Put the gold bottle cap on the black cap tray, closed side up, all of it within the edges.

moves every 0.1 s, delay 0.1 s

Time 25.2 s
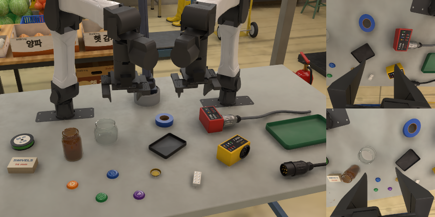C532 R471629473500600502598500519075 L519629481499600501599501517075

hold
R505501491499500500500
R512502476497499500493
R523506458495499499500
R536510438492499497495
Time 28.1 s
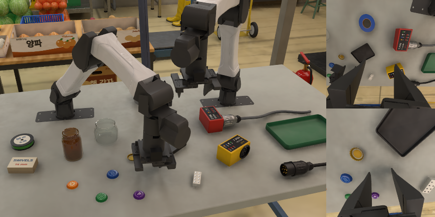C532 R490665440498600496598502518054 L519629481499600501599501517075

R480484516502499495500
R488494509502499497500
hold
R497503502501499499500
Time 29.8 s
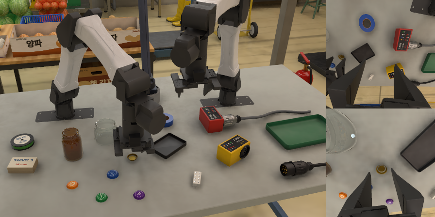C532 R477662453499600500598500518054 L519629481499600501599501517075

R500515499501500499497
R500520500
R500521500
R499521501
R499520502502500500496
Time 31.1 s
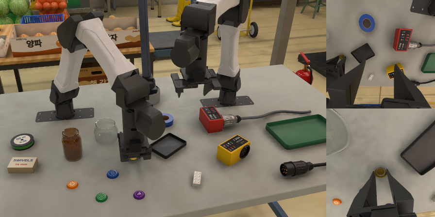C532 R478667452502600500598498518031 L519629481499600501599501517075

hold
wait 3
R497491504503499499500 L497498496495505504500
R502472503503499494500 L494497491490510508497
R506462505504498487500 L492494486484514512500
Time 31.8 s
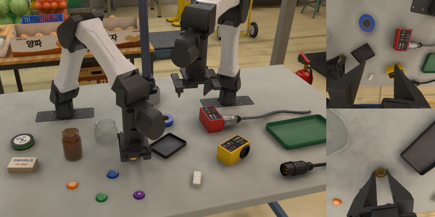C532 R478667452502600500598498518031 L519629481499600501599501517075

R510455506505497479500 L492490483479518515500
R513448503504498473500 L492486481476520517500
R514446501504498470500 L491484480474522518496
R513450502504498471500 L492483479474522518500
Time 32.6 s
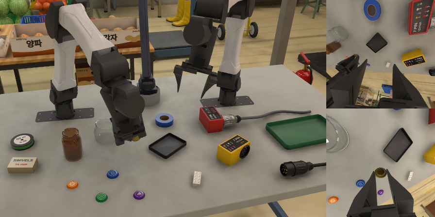C532 R481647453535593507592464517031 L517624475472592472596524484064

R513458505504498472500 L491484480473524518500
R513459505504498471500 L491483480473524518500
R513459505504498471500 L490483481472524518497
R512460505504498471500 L490482481472524518500
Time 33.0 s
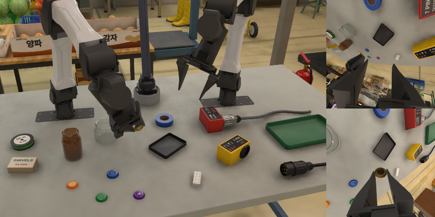C532 R483638453553584510583446515031 L517621471455581462588532464061

R513460504504499471500 L490481482472524518500
R513460503504499471500 L489480483471524518500
R513461503504499471500 L489480483471524518496
R513462503503499471500 L489480484471523517500
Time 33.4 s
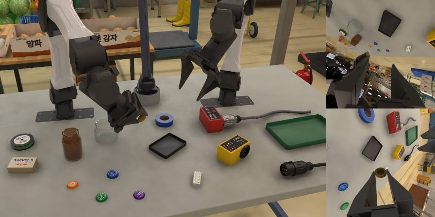C532 R486630453570571512569429513031 L516619467438565456576534444057

R513463502503499471500 L488480484471523517500
R513464501503498471500 L488480485471523517500
R513464500502498471500 L488480486471522517497
R513464499502498470500 L488485486472522517500
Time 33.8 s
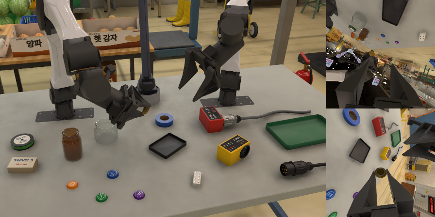C532 R488624453581557514556418511031 L514616464425550456563531429057

R512463500501498470500 L488489485473522516500
R511463500500498470500 L487489486473522516500
R509461500498497470500 L486489487472521516500
R508460500497497469500 L484489488473521516500
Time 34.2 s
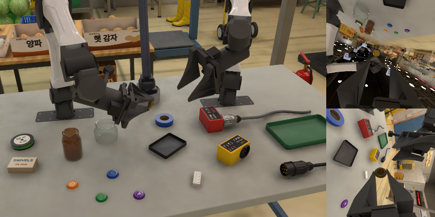C532 R491618453592536515535407508031 L512614460412529461545521413054

R507460501496496469500 L483487492473520516500
R507468506498496471500 L480486495473520515500
R506477510500495474500 L478488499475520515500
R505487513502495478500 L480495501480517512500
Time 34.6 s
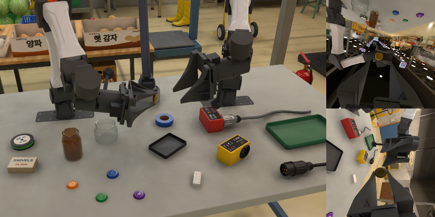C532 R493614452597517516516402508031 L508614457406513470531511406054

R503498513505496484500 L481502501487514510500
R503510511508497491500 L484503498492508506500
R502517509510497498500 L485501495497504504500
R501513507508498500500 L488499496499502502500
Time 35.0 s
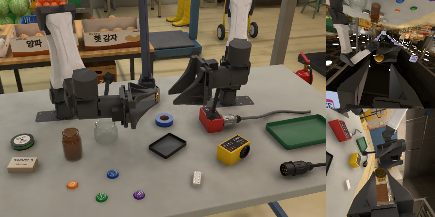C532 R495614454598501517500400503031 L503614456402501481519500402054

R501509505 L491500497
R500507504504498501500
L496499497
L497498497500500500500
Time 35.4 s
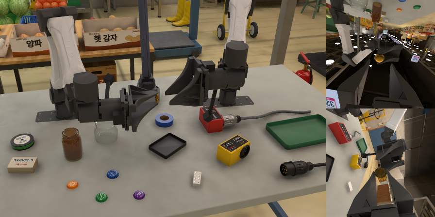C532 R495615455598500518500400500031 L501614456402500482518500402054

L497498497
R500507504
L496497497499500501500
L492492496498501503500
L487488495496501505497
L481488494495502507500
L476490493496503507497
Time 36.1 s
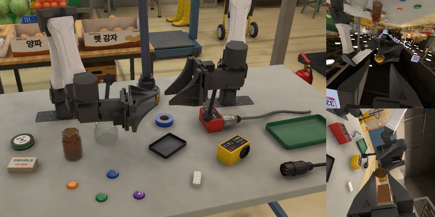C532 R495615455598500518500400499031 L501614456402499482518500402051

L475495492498502505500
L477499492500501503500
L482499493500501501500
L487497495
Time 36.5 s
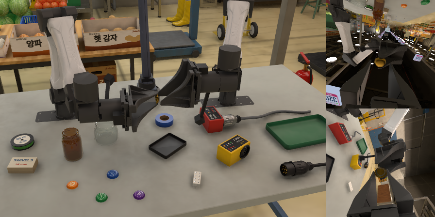C532 R495615455598500518500400499031 L495615455401496485515501401048

hold
hold
L496498496499500500500
L496498496499500500478
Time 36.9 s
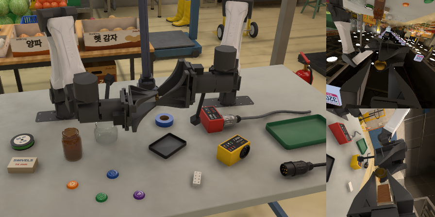C532 R495615455598500518500400499031 L493614455401495486514500401048

hold
hold
L496498496499500500492
hold
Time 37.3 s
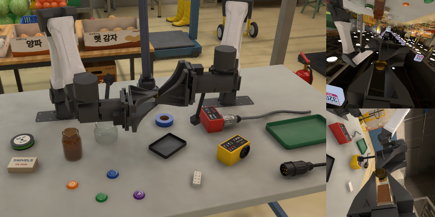C532 R495615455598500518500400499031 L493614455401495486514500401031

hold
R500507504502498501523
hold
hold
hold
